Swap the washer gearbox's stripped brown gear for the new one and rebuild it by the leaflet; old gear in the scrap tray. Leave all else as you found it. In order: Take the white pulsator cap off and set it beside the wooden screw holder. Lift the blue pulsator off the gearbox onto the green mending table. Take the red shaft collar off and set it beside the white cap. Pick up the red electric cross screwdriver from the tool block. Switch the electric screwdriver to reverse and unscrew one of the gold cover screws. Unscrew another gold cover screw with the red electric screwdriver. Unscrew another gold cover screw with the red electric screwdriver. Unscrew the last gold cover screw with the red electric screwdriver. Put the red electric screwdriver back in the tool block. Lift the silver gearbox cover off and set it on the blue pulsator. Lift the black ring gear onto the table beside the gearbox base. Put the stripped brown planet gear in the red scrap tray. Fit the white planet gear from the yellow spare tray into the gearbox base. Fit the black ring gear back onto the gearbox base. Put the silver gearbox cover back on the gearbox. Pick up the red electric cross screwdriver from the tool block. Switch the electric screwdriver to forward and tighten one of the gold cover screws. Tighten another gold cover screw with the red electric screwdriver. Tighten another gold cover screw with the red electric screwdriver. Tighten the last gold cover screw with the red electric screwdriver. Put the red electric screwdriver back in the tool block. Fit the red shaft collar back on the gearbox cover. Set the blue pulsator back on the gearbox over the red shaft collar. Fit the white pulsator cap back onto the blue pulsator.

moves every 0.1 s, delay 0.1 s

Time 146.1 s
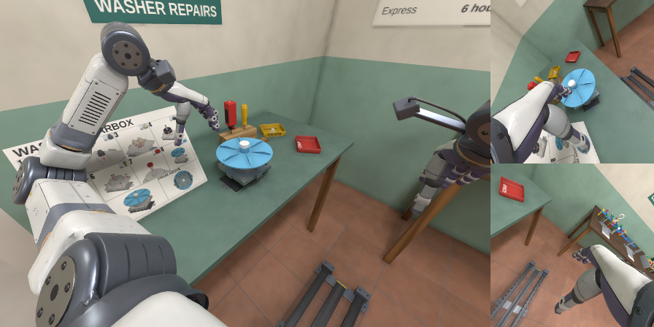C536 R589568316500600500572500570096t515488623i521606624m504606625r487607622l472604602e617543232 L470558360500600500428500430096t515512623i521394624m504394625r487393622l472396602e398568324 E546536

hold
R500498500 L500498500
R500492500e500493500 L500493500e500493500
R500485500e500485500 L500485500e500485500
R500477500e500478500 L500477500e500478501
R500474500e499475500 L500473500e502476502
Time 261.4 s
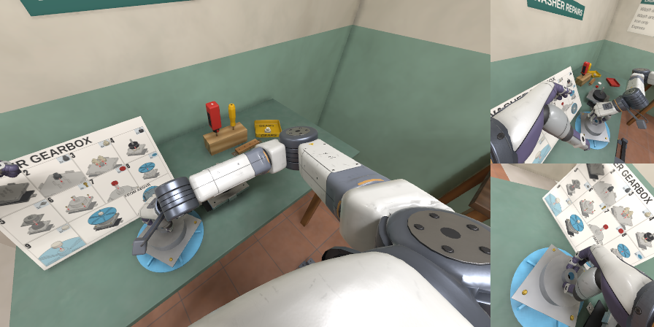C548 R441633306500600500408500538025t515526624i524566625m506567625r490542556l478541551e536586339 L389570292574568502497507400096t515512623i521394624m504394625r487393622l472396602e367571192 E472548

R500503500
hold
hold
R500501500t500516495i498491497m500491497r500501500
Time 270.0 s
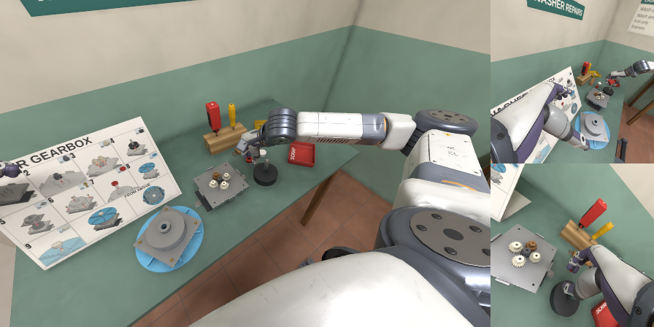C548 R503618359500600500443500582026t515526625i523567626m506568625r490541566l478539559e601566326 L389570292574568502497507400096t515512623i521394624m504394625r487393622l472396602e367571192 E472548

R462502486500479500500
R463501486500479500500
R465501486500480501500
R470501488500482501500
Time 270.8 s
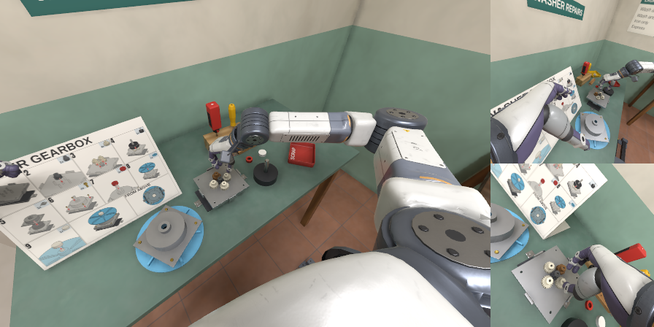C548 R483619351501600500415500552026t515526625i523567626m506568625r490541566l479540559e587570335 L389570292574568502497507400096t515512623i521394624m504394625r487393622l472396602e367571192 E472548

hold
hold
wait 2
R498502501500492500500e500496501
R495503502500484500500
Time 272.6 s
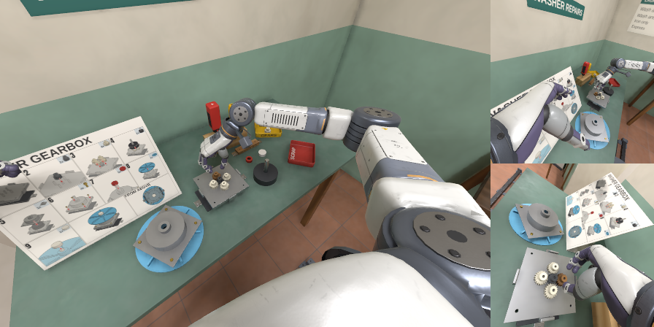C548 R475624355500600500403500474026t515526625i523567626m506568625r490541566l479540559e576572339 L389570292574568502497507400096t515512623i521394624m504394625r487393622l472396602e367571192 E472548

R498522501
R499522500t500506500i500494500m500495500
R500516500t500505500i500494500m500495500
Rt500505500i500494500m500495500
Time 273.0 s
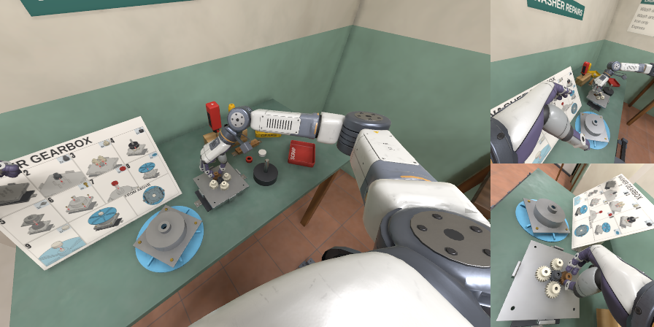C548 R474632355500600500405500468015t515532625i524561626m506562625r490541566l479540559e573575339 L389570292574568502497507400096t515512623i521394624m504394625r487393622l472396602e367571192 E472548

Rt500505500i500493500m500495500
Rt500500499i500498499m500494499
Rt500506498i499496498m500498499
Rt501511496i499496498m500497498r500500498l500500499
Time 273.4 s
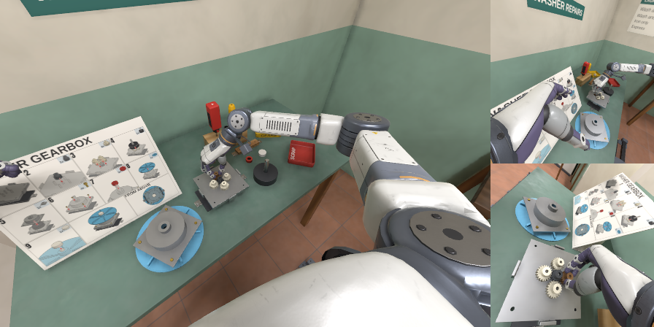C548 R474633355500600500405500468010t515532625i524557626m507558626r490541566l479540559e573576339 L389570292574568502497507400096t515512623i521394624m504394625r487393622l472396602e367571192 E472548

Rt501512497r500500497l500500497
Rt501510497
Ri499495498r500500497
R500494500m499496498r500500497l501501498
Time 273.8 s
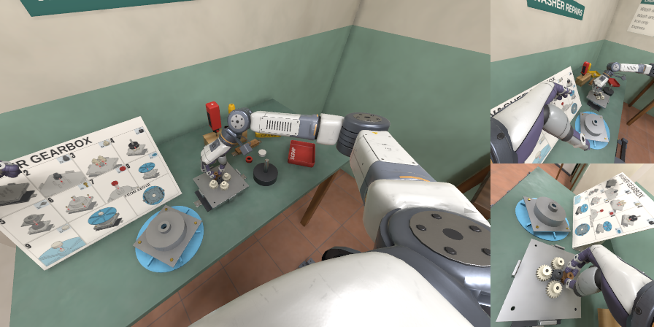C548 R474633355500600500405500468009t515535624i524558626m507559625r490540563l478540556e573576339 L389570292574568502497507400096t515512623i521394624m504394625r487393622l472396602e367571192 E472548

R500482500
R503470502r500500497l501501498
R509464505500502500500
R516470508500507500500r500501497l500500498
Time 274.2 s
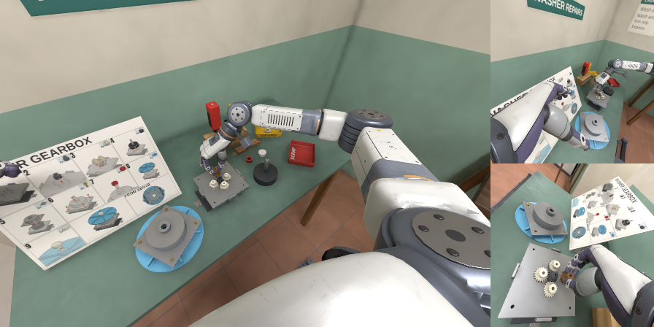C548 R475625355500600500405500468008t515535624i524557625m506558625r490540560l479541554e574574340 L389570292574568502497507400096t515512623i521394624m504394625r487393622l472396602e367571192 E472548

R521483510500513500500e524486494
R526495512500518500500r500501498l500500498
R530499515500520500500t502509497r500501498l500501498
R533500516500521500500t502510497i499494498
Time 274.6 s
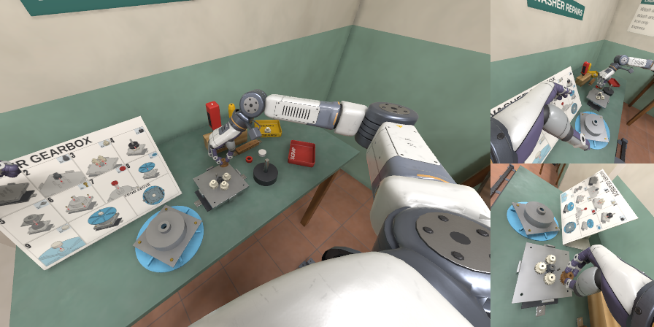C548 R483619360500600500401500486008t515535624i524557625m506558625r490541558l479541552e582569337 L389570292574568502497507400096t515512623i521394624m504394625r487393622l472396602e367571192 E472548

R535500517500521500500r500501499
R535500517500521500500m500496498r499501499
R535500517500521500500
R534501517500521500500i498494498
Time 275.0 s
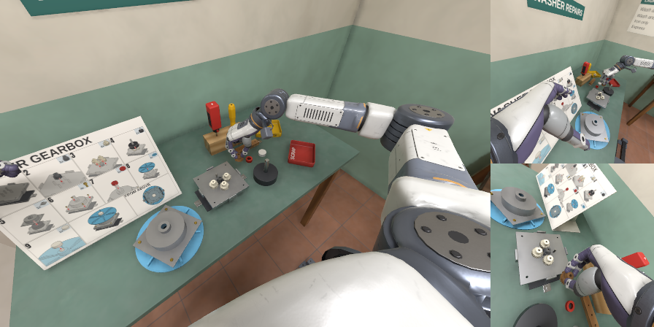C548 R497619366500600500401500515008t515535624i524557625m506558625r490542556l478542551e594566331 L389570292574568503497507400096t515512623i521394624m504394625r487393622l472396602e367571192 E472548

R535501517500521499500t501511497
R535501517500520499500
R534501516500520500500m500496498
R533502516500521500500i499493498
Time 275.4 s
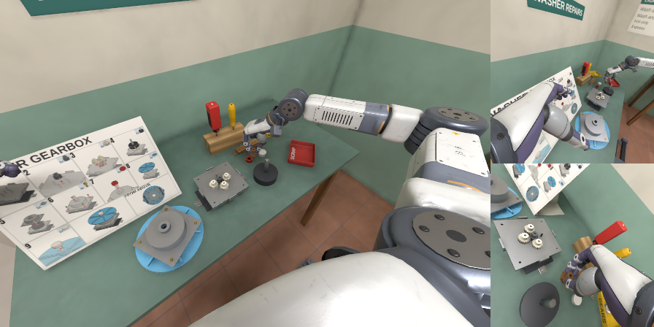C548 R511619373500600500409500541008t515535624i524558626m506558625r490543556l478542551e603564325 L389570292574568503497507400096t515512623i521394624m504394625r487393622l472396602e367571192 E472548

R533503516500521500500
R534505516500521499500t502511497
R535507517500520500500
R536509518501521500500
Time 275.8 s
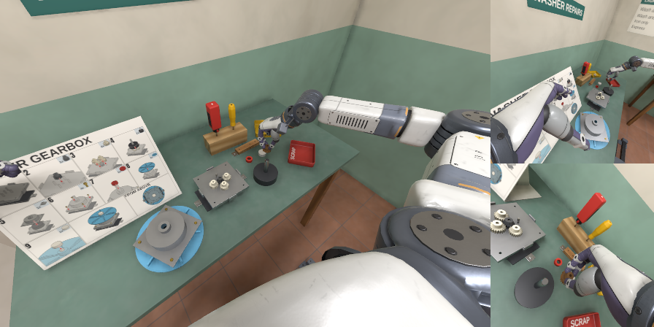C548 R524620379500600500424500565008t515535624i525557626m506558625r490543556l478542551e610562319 L389570292574568502497507400096t515512623i521394624m504394625r487393622l472396602e367571192 E472548

R537511518500521500500
R536512517500521499500
R535513517500521499500
R534514517501520500500
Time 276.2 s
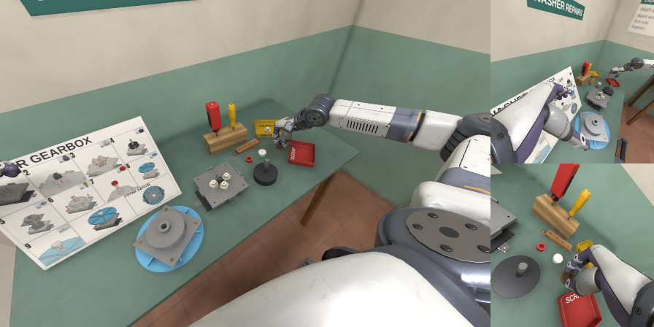C548 R538625386500600500445500584008t515535624i525557626m506558625r490543556l478542551e614561314 L389570292574568502497507400096t515512623i521394624m504394625r487393622l472396602e367571192 E472548

R535514517500520500500
R535513517500521500500
R535513517500521499500
R533512516500520499500
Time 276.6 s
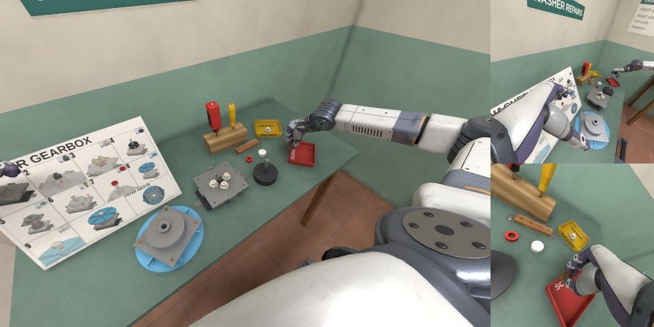C548 R551630393500600500471500596008t515535624i525557626m506558625r490543556l478542551e615561312 L389570292574568502497507400096t515512623i521394624m504394625r487393622l472396602e367571192 E472548

R530511515500518500500i498492497
R522508511501513500500e500498501
R512505506501507500500
hold
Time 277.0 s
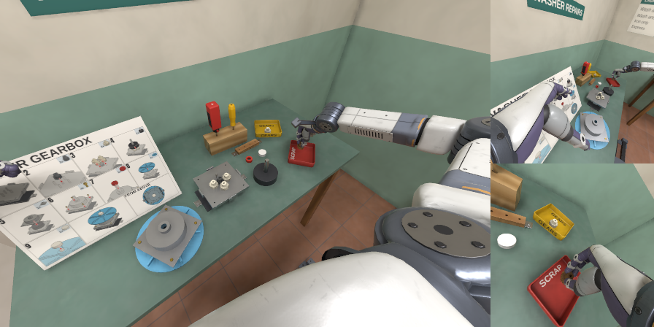C548 R561634398500600500491500600008t515535624i524557626m506558625r490543556l478542551e615561312 L389570292574568502497507400096t515512623i521394624m504394625r487393622l472396602e367571192 E472548

hold
hold
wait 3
R499500499
hold
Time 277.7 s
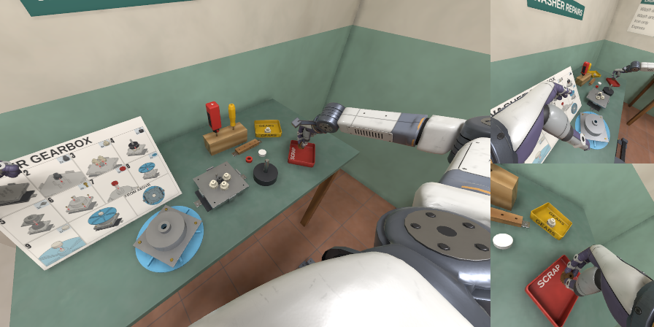C548 R562634398500600500492499600008t515535624i524557626m506558625r490543556l478542551e615561312 L389570292574568502497507400096t515512623i521394624m504394625r487393622l472396602e367571192 E472548

hold
hold
R500509500
R501517500
R500521500
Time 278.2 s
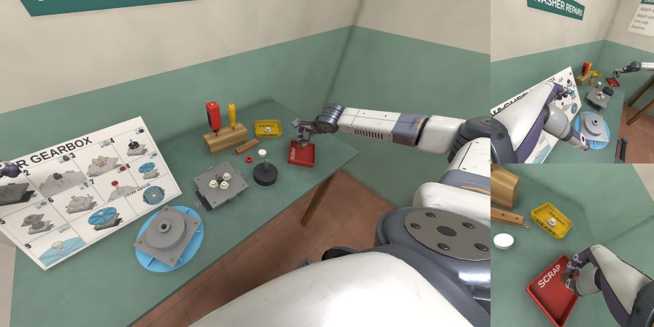C548 R562635398500600501492499600008t515535624i524557626m506558625r490543556l478542551e615561313 L389570292574568502497507400096t515512623i521394624m504394625r487393622l472396602e367571192 E472548

R500518501
R500513501t503512496m500496499
R500508500
R500506499
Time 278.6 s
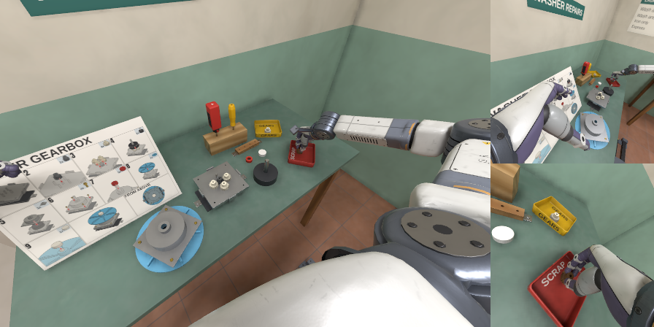C548 R562642398500600500492500600008t515535624i524557626m506558625r490543556l478542551e614563314 L389570292574568502497507400096t515512623i521394624m504394625r487393622l472396602e367571192 E472548

R500505500
R500504500
hold
hold
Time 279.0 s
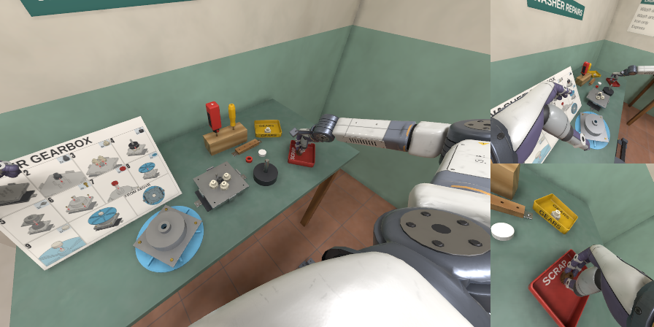C548 R562644398500600501492499600007t516535624i524557626m506558625r490543556l478542551e614564314 L389570292574568502497507400096t515512623i521394624m504394625r487393622l472396602e367571192 E472548

hold
R500500500499501500500t501509498i498494498m500497499
Rt500503499i499498499m500499499
Rt500499500i500501500m500501500
R500500500500499500500t500497500i500503500m500503500
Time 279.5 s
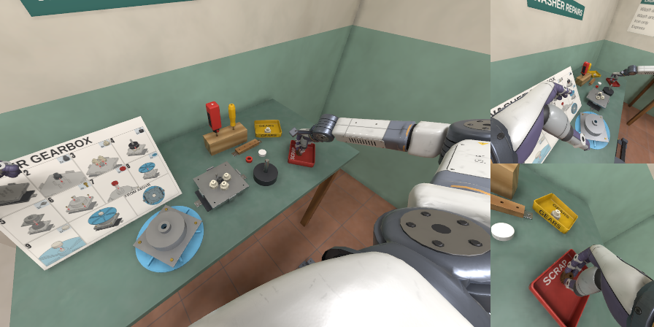C548 R562644398500600500493500600008t515534625i524557626m506558625r490543556l478542551e613564315 L389570292574568502497507400096t515512623i521394624m504394625r487393622l472396602e367571192 E472548

R500497500t501495500i500505500m500505500
R500491501t500491500i500511500m500510500r500500503l500498504
R497479505t500494500i500509500m500507500r500499504l500499503
R492472511i500505500m500504500r500498507l501498506
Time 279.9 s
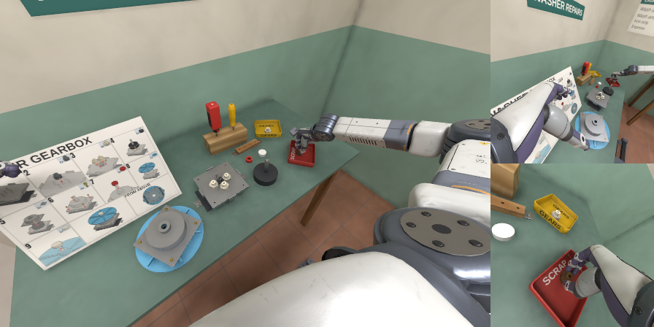C548 R562643398500600500492500600019t516529625i524563626m506564625r490542557l478541552e614563314 L389570292574568502497507400096t515512623i521394624m504394625r487393622l472396602e367571192 E472548

R482476524500497500500r500499504l501499504
R474486536500494500500m500499500r500501503l500500503
R469494543500492500500i500499500r500500502l500500502e466511533
R467496545500493499500r500500502
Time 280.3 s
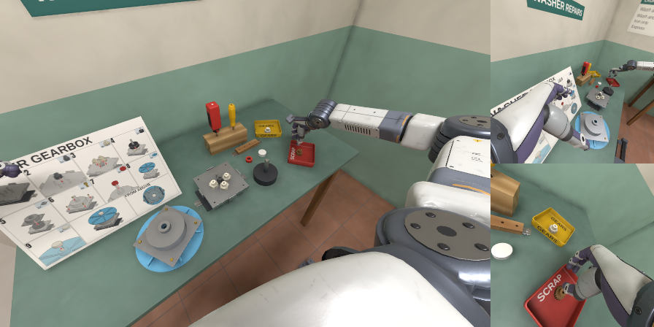C548 R556634406500600500489500599027t515526625i524568626m506568625r490541563l478539557e609564319 L389570292574568503497507400096t515512623i521394624m504394625r487393622l472396602e367571193 E472548

R467496545501493499500
R467496544501494500500r500500501l501500501
R469497543501494500500r500499501
R470497542501494500500
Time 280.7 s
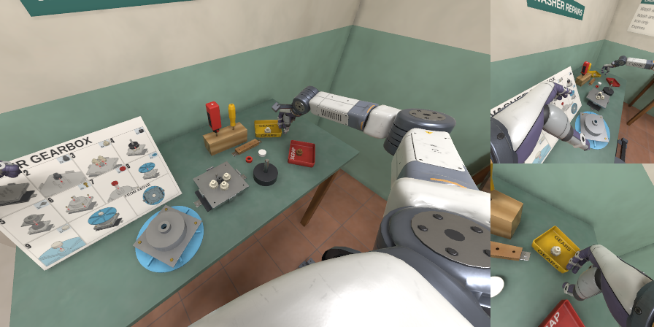C548 R543633423500600500479500598027t515526625i524567626m506567625r490541565l478539559e593569331 L389570292574568502497507400096t515512623i521394624m504394625r487393622l472396602e367571192 E472548

R475498536501495500500r500499501
R481498527501496500500
R490498515
R496499505
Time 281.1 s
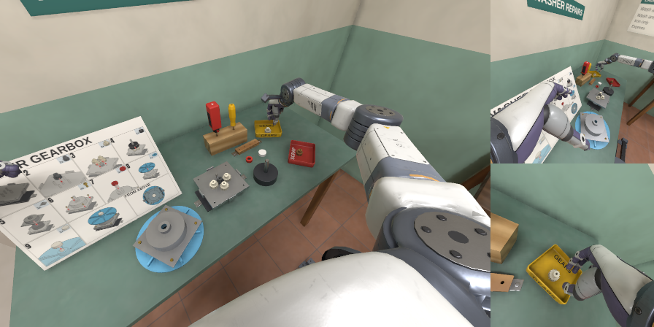C548 R533632437500600500472500596027t515526625i524567626m506567625r490540566l479539559e575571340 L389570292574568502497507400096t515512623i521394624m504394625r487393622l472396602e367571192 E472548

R500499501500500500500
hold
hold
hold
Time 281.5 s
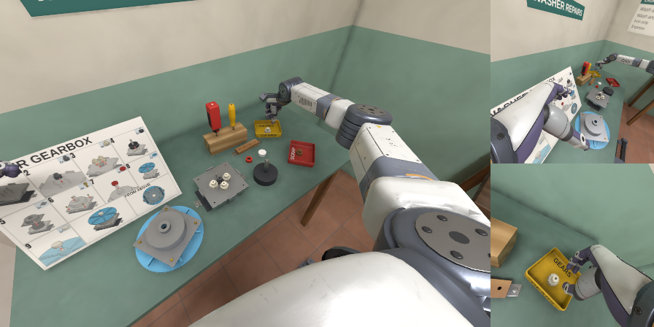C548 R532632439500600500471500596027t515526625i524567626m506567625r490540566l479539559e572572341 L389570292574568502497507400096t515512623i521394624m504394625r487393622l472396602e367571192 E472548

hold
hold
hold
hold
R496509497500497500500
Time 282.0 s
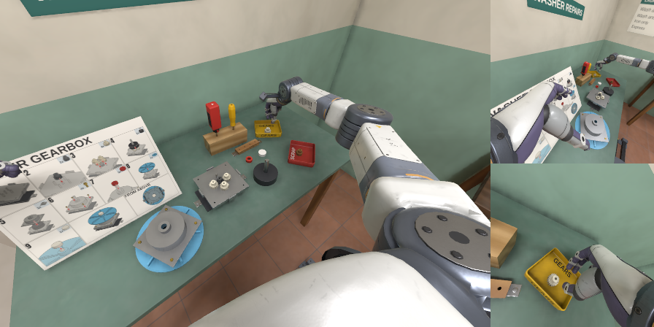C548 R532632439500600500471500596027t515526625i524567626m506567625r490540566l479539559e572572341 L389570292574568502497507400096t515512623i521394624m504394625r487393622l472396602e367571192 E472548

R492517495500494500500
R492522495e496507499
R495522497500497500500t500506500i500494500m500495500
R498521499
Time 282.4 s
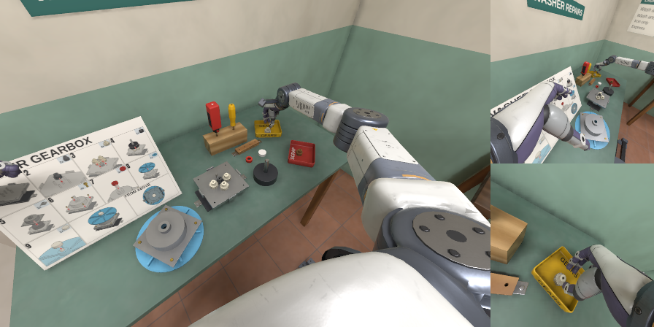C548 R530638437500600500466500594026t515526625i524567626m506567625r490540566l479539559e571574340 L389570292574568502497507400096t515512623i521394624m504394625r487393622l472396602e367571192 E472548

R499520499t500506500i499494500m500495500
R500514500t500505500i499494500m500495500
Rt500505500i500494500m500495500
Rt500505500i500494500m500495500
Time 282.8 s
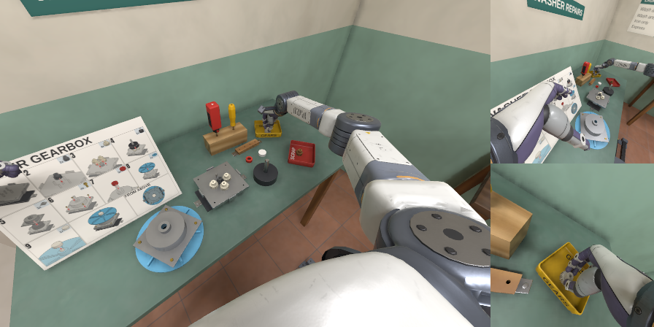C548 R529644437500600500465500594012t515533625i524559626m506560625r490540566l479539559e568577340 L389570292574568502497507400096t515512623i521394624m504394625r487393622l472396602e367571192 E472548

Rt500502499i500498499m500499500
Rt500507498i499497499m500498499r500500499
Rt501511496i499495498m500497498r500500497l500500498
Rt501513496i499494498m500495498
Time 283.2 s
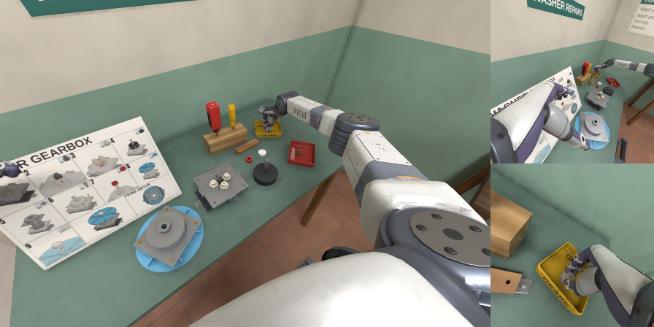C548 R529644437500600500465500594010t515534625i524558626m506559626r490540565l479539559e568577340 L389570292574568502497507400096t515512623i521394624m504394625r487393622l472396602e367571192 E472548

Ri499493497m500495497r500500497l501500497
Ri498493497m499494497r500500497
R500498500l501501498
R500494500i498494498r500500497l500500498
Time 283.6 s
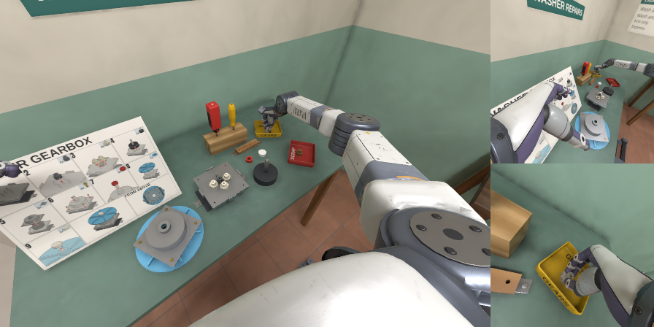C548 R529644437500600500465500594008t515535624i524557625m506559625r490540562l479539556e568577340 L389570292574568502497507400096t515512623i521394624m504394625r487393622l472396602e367571192 E472548

R499483499
R497467496t501512496r500501497l500500498
R493458490500496500500
R488461480500489500500r500501498l500501498
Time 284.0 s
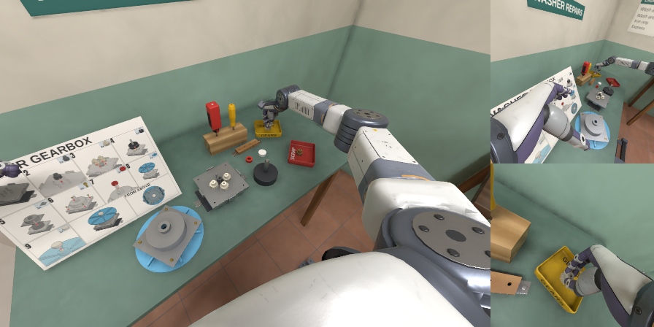C548 R529636436500600500465500594008t515535624i524557625m506558625r490540559l479540554e571574340 L389570292574568502497507400096t515512623i521394624m504394625r487393622l472396602e367571192 E472548

R482467472500483500500
R477469465500480500500e524486494
R474468462500479500500i499493498r500501499l500501499e521486494
R473468460499478500500e517488494
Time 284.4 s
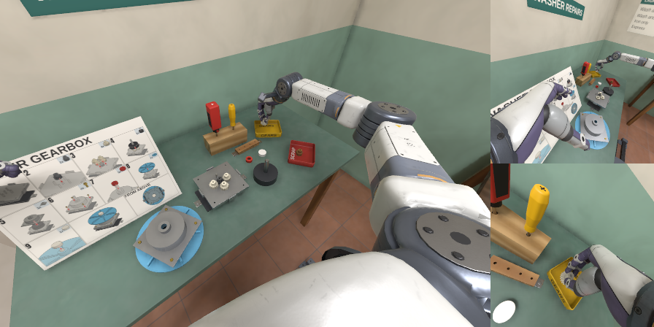C548 R521623425500600501446500584008t515535624i524557625m506558625r490541557l478541552e581569338 L389570292574568502497507400096t515512623i521394624m504394625r487393622l472396602e367571192 E472548

R474469462499478500500e512492495
R475471464499478501500r500501499l500501499e508493497
R475475465499479501500e506492498
R474479463499480500500
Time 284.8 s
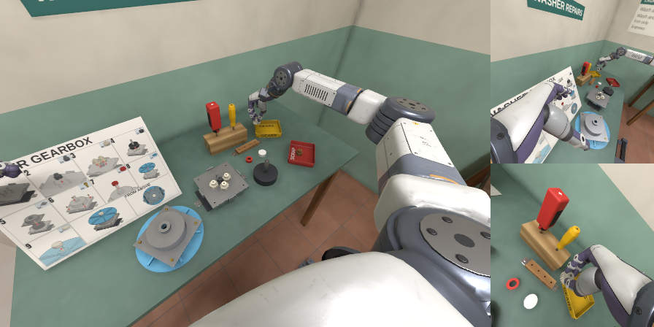C548 R512611410500600501424500565007t515535624i524557626m506558625r490542556l478542551e587565336 L389570292574568502497507400096t515512623i521394624m504394625r487393622l472396602e367571192 E472548

R472486459499481500500
R470495455499481500500
R472505457499481500500
R475509463500480501500
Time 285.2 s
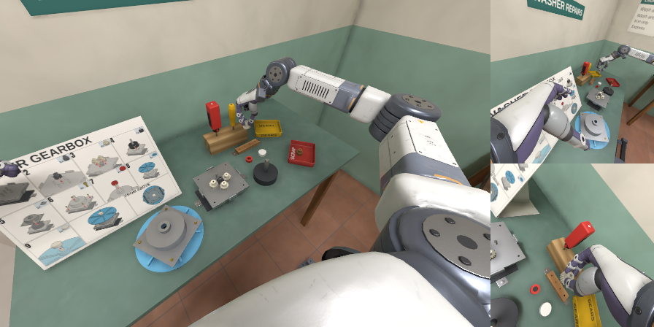C548 R501606394501600500410500543007t515535624i524557626m506558625r490542556l478542551e588563336 L389570292574568502497507400096t515512623i521394624m504394625r487393622l472396602e367571192 E472548

R477512468500479501500
R477514467499478500500
R475516463499478500500
R474517461500479500500e489506504
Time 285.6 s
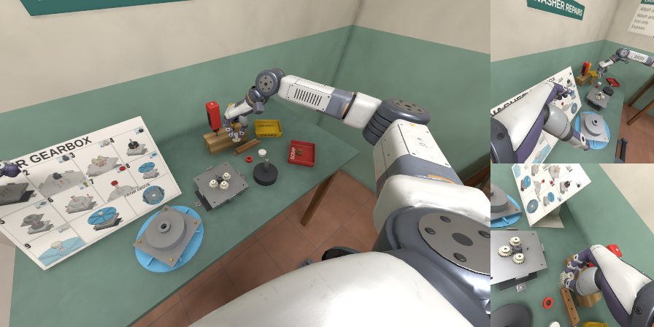C548 R492611381500600500401500516007t515535624i524557626m506558625r490542556l478542551e585566336 L389570292574568502497507400096t515512623i521394624m504394625r487393622l472396602e367571192 E472548

R474517462500479500500
R476516463500479500500
R478516466499479500500
R479514469499481500500
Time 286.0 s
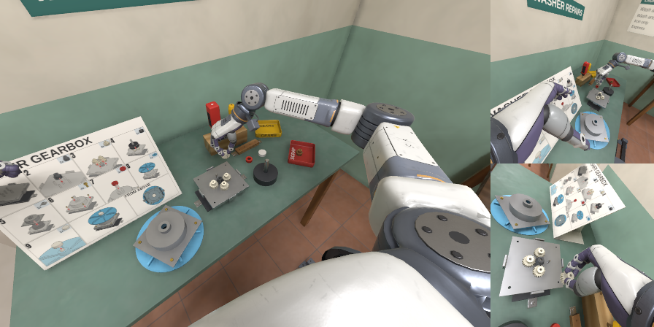C548 R482618366500600500401500488007t515535624i524557626m506558625r490542556l478542551e580570338 L389570292574568502497507400096t515512623i521394624m504394625r487393622l472396602e367571192 E472548

R481514473500484500500
R485517478500490500500
R490515485500495500500
R495510492
